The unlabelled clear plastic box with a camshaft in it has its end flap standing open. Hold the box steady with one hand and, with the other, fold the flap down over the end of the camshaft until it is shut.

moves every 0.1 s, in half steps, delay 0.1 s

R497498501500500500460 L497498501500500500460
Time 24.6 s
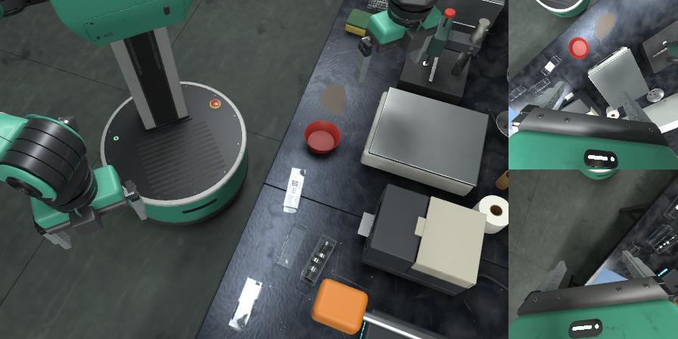C562 R440661311500600500592500539110e354617346 L562660389500600500592500539110e574617480

R510506502502508496460 L493504491497506501460
R529516503505522489460 L486512475491516501460
R549530502508532486460 L480522458489522500479
R564540502509534484460 L476532443489522500500
R573546501507534483460 L472536435487522499500
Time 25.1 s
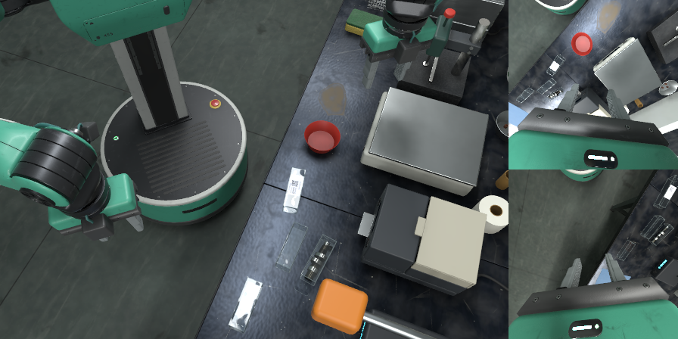C562 R447665311507600503597492524036e356620345 L559663383500600495596502528056e574618478

R575546502508534481471 L471538434487524501500
R572542503508534481500 L470538436487524501500e492508451
R572544503507534483500 L470538436487522501500e491508449
R574544500507536483500 L470538436487522501500
R572544497507534483500 L473540439488522502500
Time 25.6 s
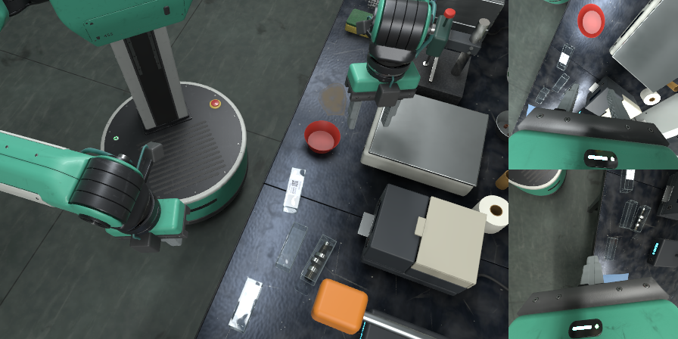C562 R467677311523597505597477492000e366628343 L552674365497599485600505508056e573620466

R574544500507534483500 L473544439489524500500
R574544500507534483500 L471542439487524499500
R574544498508534481500e547530502 L470542440487524501500
R573544495508534481500 L472544441487522501500
R571542494507536483500 L473548444487522501500e486524455
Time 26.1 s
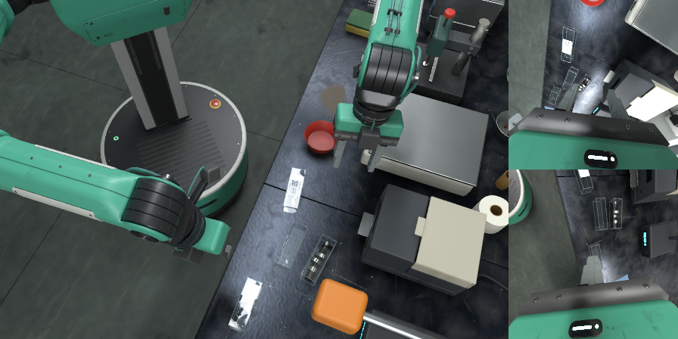C562 R485688311537593503587466464000e377636343 L546685350492597477599505488056e570625454

R571544494507534483500 L473548444487522501500
R571544494507534483500 L474552446487524501500
R570542492507534483500 L476554452487524499500
R573544491507536483500 L476558453487522499500
R572544488507536483500 L476560458487522501500
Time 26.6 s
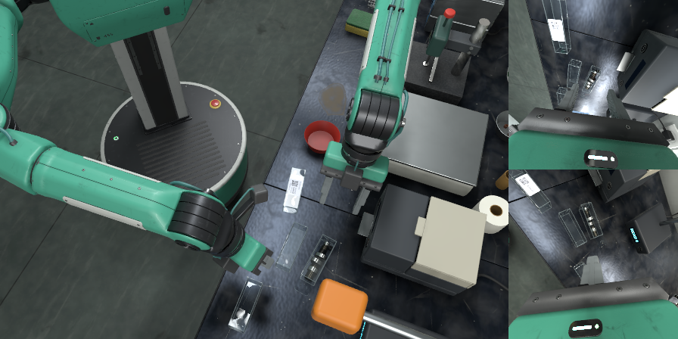C562 R507701308551586495564458435000e390644345 L539700335485594468594503465056e567633443

R564540485507534483500 L481560466488522502500
R554534483506530485500 L487552478489520500500e490538481
R538522485505520489500 L490540487492514499500e492526484
R519512490500510494500 L493522495496506500500
R504502495
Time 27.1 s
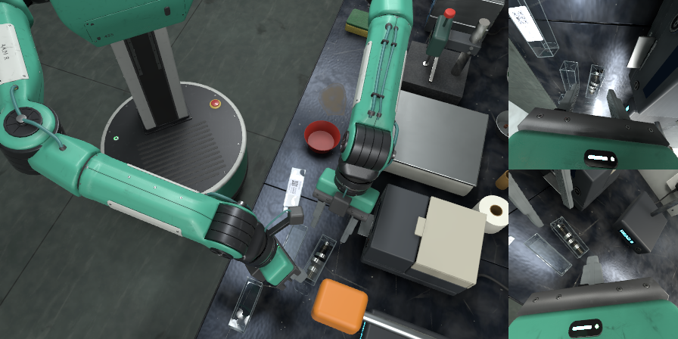C562 R522710304559580487541457420000e403653349 L536714328479591464586500450056e565643438

L497500501
hold
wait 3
R497496503 L497496503
R496494505 L495494502
R494494504
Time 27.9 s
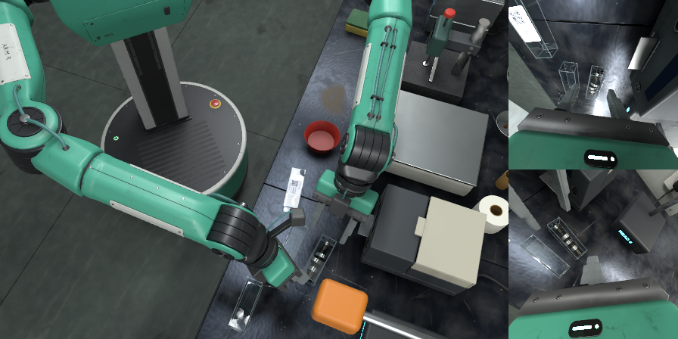C562 R522711304559579485540456420000e404653350 L536715328479591463587500450056e565644437

hold
hold
hold
R501500503 L505506504
R506506502 L509516504
R507510503 L509526499500502500500
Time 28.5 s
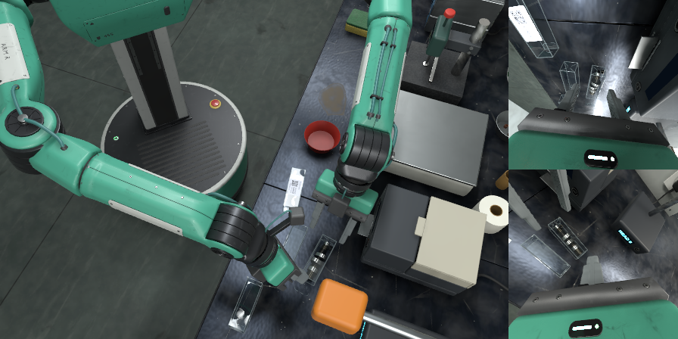C562 R522710304559579485540456420000e404653350 L536715328479591463587500450056e565644438

R506512502 L500530494
R504512502 L493530491
R502512501 L489528489498500499492
R501512503500500500500 L489526489
R500512504 L491526490500500500492
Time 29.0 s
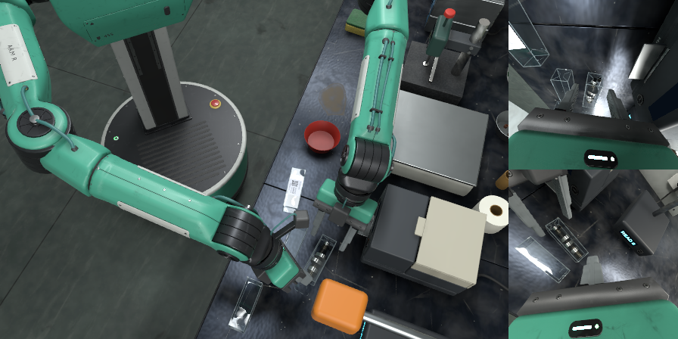C562 R524714304559579485540456420000e407656351 L536723326478590463586500449048e563649435

R500510504 L492522493
R497508501 L491516494e487508480
hold
hold
L497498501
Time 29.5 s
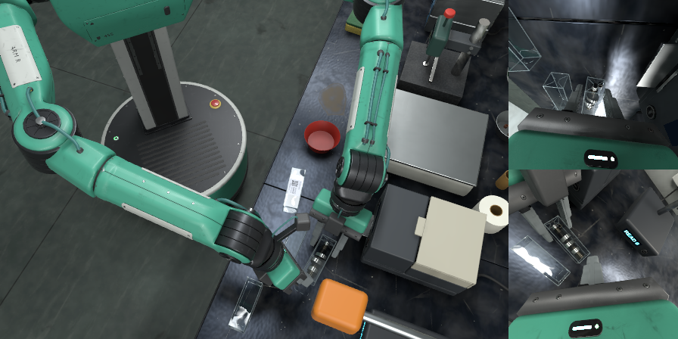C562 R525717304559580486540456420000e408657352 L535728324478591464586500449040e561651432

L497498501501500498492
L497498501
L497496501500500500492
hold
hold
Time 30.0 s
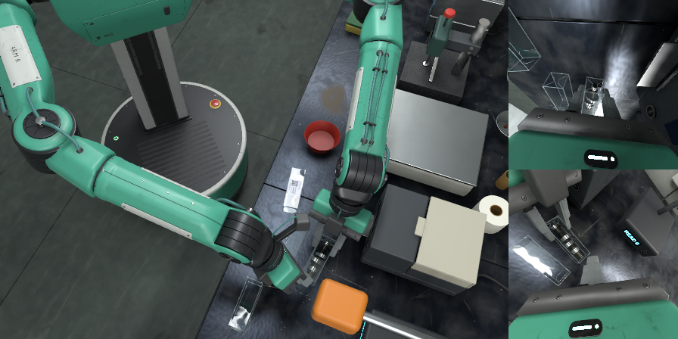C562 R524717304559580486540456420000e408657352 L535728324478591464586500449033e561651432

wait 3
R494510498
R494522493
R492532493
R491534494
R495534502
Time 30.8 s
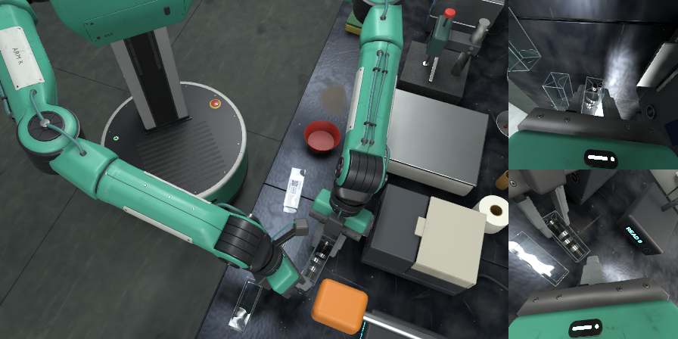C562 R524721303559580486540456420000e409660353 L535728324478591464586500449033e561651432

R501526509
R507518520
R511508526
R512504529
R513504531
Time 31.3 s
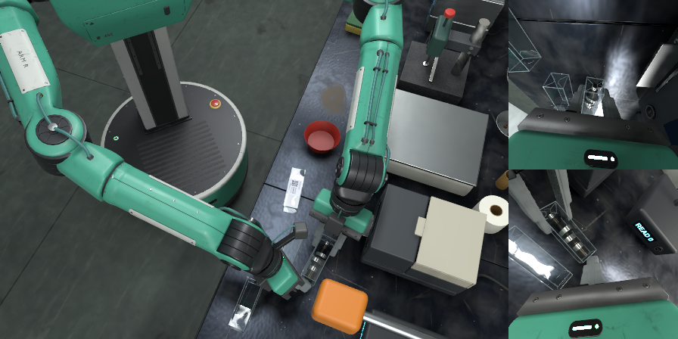C562 R525727304559579485540455420000e410663354 L535728324478591464586500449033e561651432

R512504529502498501500
R511502526
hold
hold
hold
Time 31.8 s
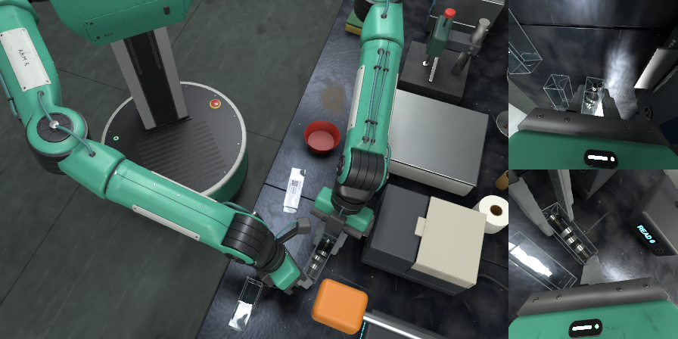C562 R526727306558580483539455420000e411663354 L536728325479591465586500449033e561651433

R497500503
R486494486
R478482485
R476464495 L496498498498500499524
R476450505
R473444508 L498494504
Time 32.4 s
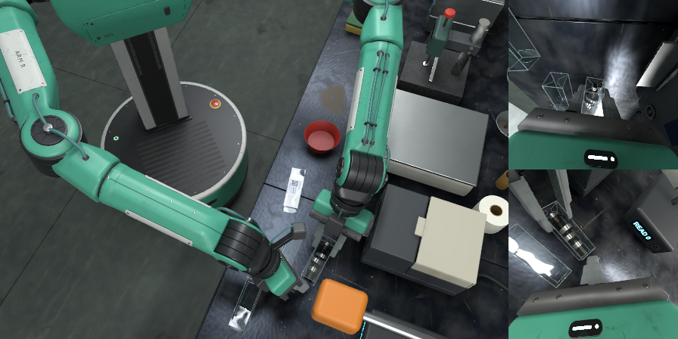C562 R523724304558580485540456420000e408661352 L535728324478591464586500449033e561651432

R470444510 L501482509
R468444509500500500540 L505464515
R468446509500500500540 L512440524
R468446509500500500540 L515424532
R468452509500500500538 L518416535e520464532
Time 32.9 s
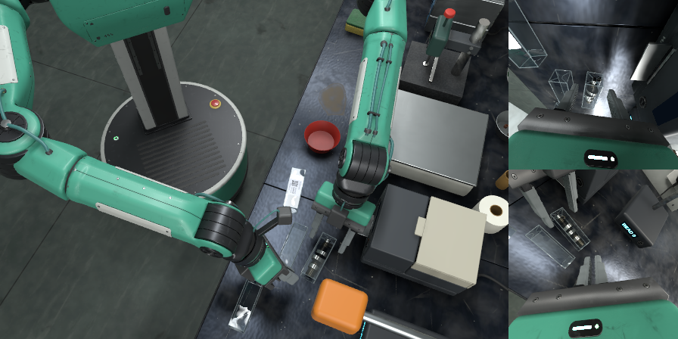C562 R516711305558580485540456420018e397652347 L537722326479591463586500449057e564648436

R471458508e473474491 L517418533e517464533
R476466505e481478494 L513430527e512472524
R483474506 L511448522e508478518
L503472514
L500490504
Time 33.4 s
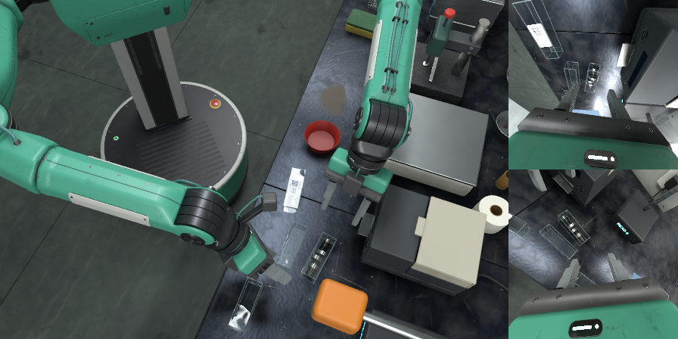C562 R509701307558580485540456420056e389644344 L541703334479591463586500449057e568639445

R498498499
L497498501
hold
hold
hold
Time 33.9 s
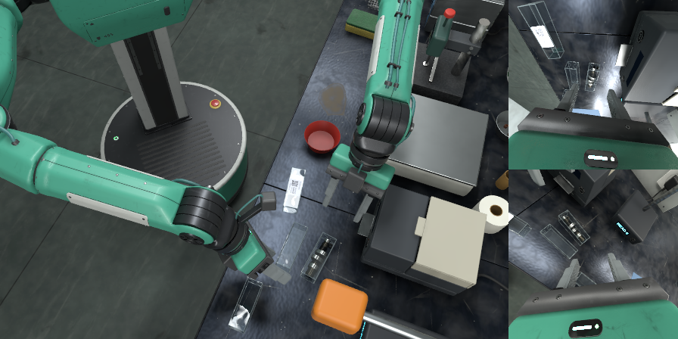C562 R509701307558580485540456420056e389644344 L541702334479591463586500449057e569639446

hold
hold
hold
hold
hold
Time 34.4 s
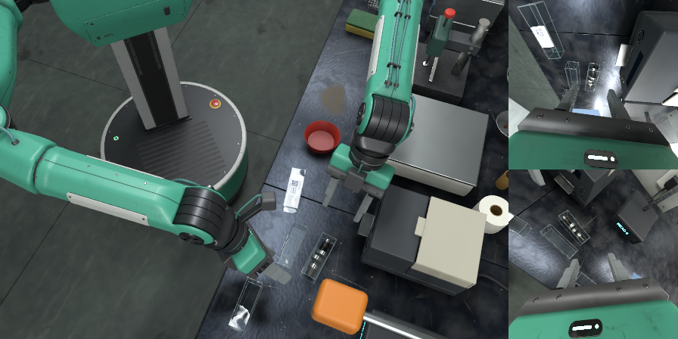C562 R509701307558580485540456420056e389644344 L541702334479591463586500449057e569639446

hold
hold
hold
hold
hold
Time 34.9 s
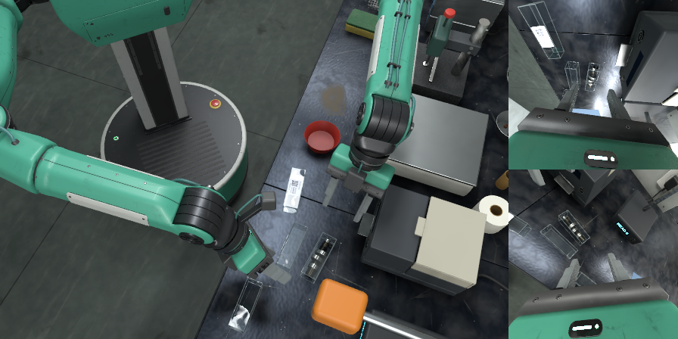C562 R509701307558580485540456420056e389644344 L541702334479591463586500449057e569639446

done
